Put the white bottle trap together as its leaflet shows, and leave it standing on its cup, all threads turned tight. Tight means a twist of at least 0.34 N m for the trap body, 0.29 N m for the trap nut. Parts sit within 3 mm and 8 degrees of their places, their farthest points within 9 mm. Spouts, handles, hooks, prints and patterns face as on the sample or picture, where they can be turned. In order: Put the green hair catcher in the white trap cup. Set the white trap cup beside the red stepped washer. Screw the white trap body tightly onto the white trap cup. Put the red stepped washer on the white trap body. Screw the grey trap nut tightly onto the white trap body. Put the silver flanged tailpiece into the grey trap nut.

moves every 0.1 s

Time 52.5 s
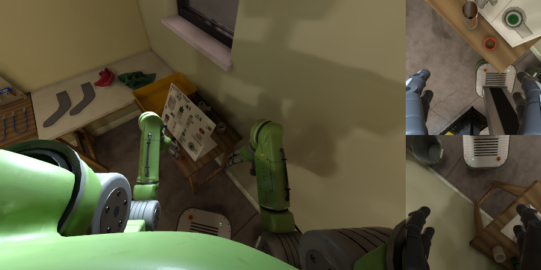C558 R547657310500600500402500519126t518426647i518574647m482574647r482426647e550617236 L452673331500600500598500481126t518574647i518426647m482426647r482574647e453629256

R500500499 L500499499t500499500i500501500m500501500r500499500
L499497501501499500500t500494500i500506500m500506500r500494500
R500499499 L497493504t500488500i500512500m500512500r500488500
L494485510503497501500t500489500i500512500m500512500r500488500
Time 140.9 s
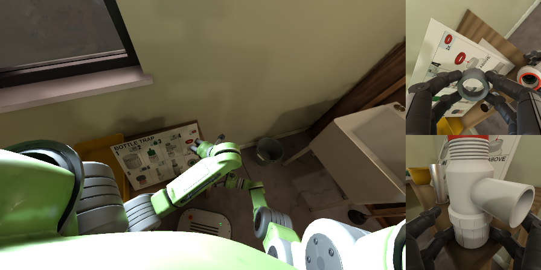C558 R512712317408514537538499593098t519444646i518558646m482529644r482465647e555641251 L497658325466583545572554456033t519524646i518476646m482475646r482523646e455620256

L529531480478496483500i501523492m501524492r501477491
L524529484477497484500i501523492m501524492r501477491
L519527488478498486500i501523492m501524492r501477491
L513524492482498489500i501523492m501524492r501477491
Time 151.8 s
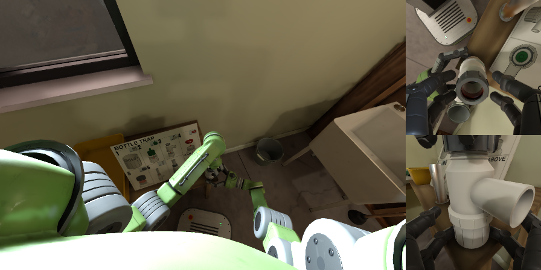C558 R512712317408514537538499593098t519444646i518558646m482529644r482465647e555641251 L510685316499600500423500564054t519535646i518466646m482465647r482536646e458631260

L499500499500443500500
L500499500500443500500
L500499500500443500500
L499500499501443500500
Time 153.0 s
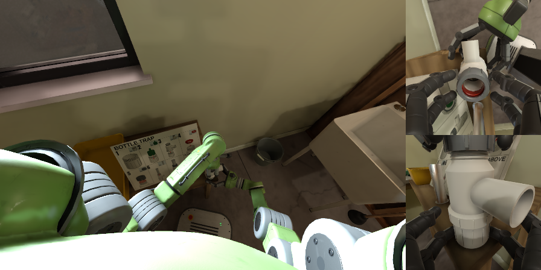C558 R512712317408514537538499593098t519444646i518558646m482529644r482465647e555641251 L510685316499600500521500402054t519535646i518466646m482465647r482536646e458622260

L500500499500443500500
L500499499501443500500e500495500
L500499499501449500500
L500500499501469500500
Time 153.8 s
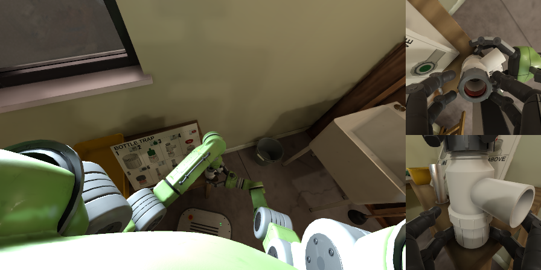C558 R512712317408514537538499593098t519444646i518558646m482529644r482465647e555641251 L509685316499600500590501456054t519535646i518466646m482465647r482536646e458619260

L501499499500501499500t500492501i500509501m500509500r500491501
Lt500492500i500507500m500507500r500492500
L500499499500501499500t500490498i500514497m500515497r500486497
L500498499500504500500t500478492i500531488m500532488r500469488
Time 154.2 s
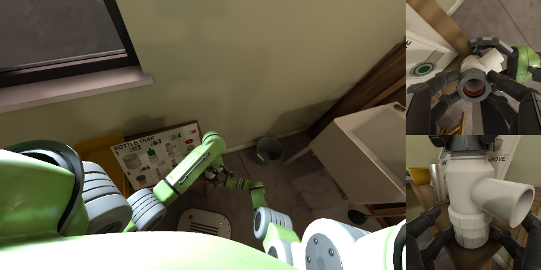C558 R512712317408514537538499593098t519444646i518558646m482529644r482465647e555641251 L510685316500600500589500455039t519528647i518473646m482474646r482526646e457619260

L500498499500511500500t500469486i500543478m500542478r500458479
L500497499501528500500t499475491i500533485m500530486r500470487
L500497499501545500500t499478492i500531487m500527488r500472489
L501497499500554500500t498480493i500529488m500525489r500475490
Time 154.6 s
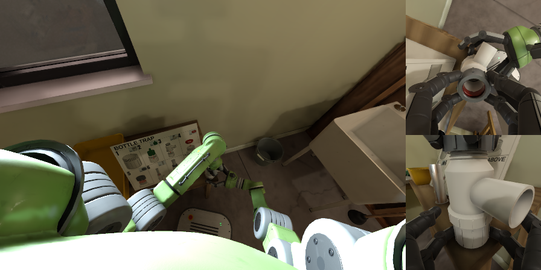C558 R512712317408514537538499593098t519444646i518558646m482529644r482465647e555641250 L510685316500600500559500419034t520525646i518476646m482479645r482523645e457620259

L501497499500556500500
L500497499500556500500t499478492i500532486m500528488r500472488
L500497499500556499500t499475490i500534484m500530486r500469486e500509500
Re501498503 L500497499500556499500i500535484m500531485
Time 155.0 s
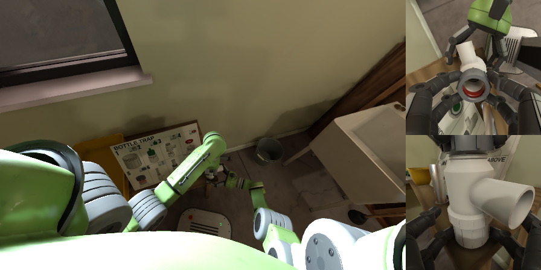C558 R512711317408514537538499593098t519444646i518558646m482529644r482465647e555640250 L510684316500600500482500402034t520525646i518476646m482479645r482523645e457622260

L499498499500556500500t499476490i500534484m500530486
L500497499500556500500t499477491i500533485m500529487r500470487
L500498499500556500500i500532485r500471487
Re501499502 L500497499500556500500e500509501
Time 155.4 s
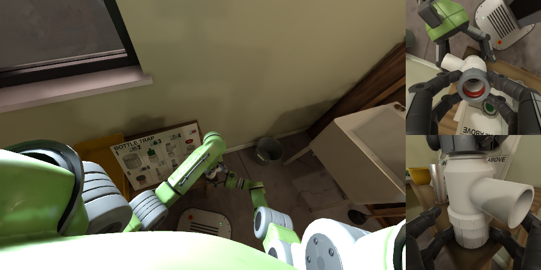C558 R512712317408514538538499593098t519444646i518558646m482529644r482465647e555640251 L510685316500600500416500445034t520525646i518476646m482479645r482523645e458626260

L499497498500556500500t499478491i500531486m500528487r500472488
L499498498500556500500
L500497499500556500500
L500498499500556500500
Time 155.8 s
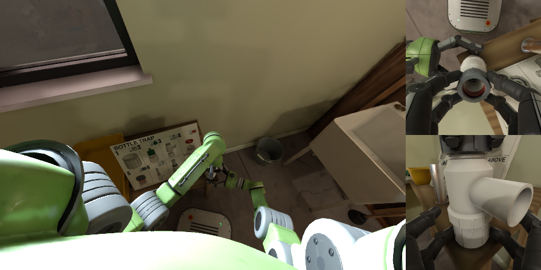C558 R512711317408514538538499593098t519444646i518558646m482529644r482465647e555640251 L510684316500600501403500523034t520525646i518476646m482479645r482523645e458629260

L499498499500556500500
L499498499500556500500
L499497499500555501500
L500497499500555501500
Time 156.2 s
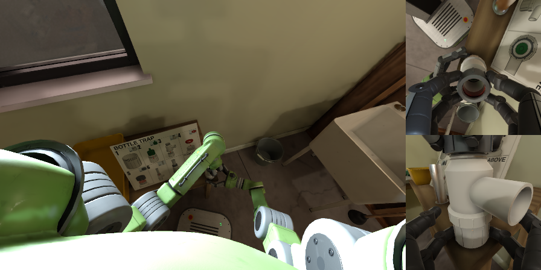C558 R512712317408514538538499593098t519444646i518558646m482529644r482465647e555640251 L510685316500600500449500586034t520525646i518476646m482479645r482523645e458632260

L500498498500556500500
L499498499500556500500
L499498499500556500500i501532485m501528487r501471487
L499497499500556500500
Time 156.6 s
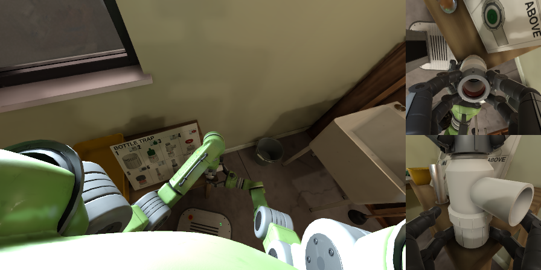C558 R512712317408514538538499593098t519444646i518558646m482529644r482465647e555640251 L510685316501600500527500596034t520525646i518476646m482479645r482523645e458634260

L499498499500556500500
L500498499501556500500
L500498499501552500500
L499497499500533501500
